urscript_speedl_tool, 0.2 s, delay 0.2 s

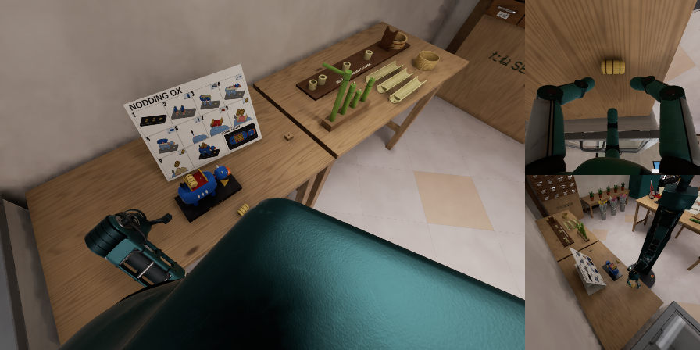R -379 677 170, -32 94 -16, 0 -17 -99, 62, tips 0 -39 153, 34 20 153, -34 19 153. Base. Head -64 58. Camera 747, 0 85 53, 100 0 0

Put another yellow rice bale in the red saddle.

speedl(in_tool([0.000, 0.000, 0.000, 0.00, 0.00, 0.00]), a=5)
rq_move(149)
set_thumb([0.000, 0.000, 0.000])
set_index([0.000, 0.000, 0.000])
set_middle([0.000, 0.000, 0.000])
set_base([0.000, 0.000, 0.00])
set_head([0.00, 0.00])
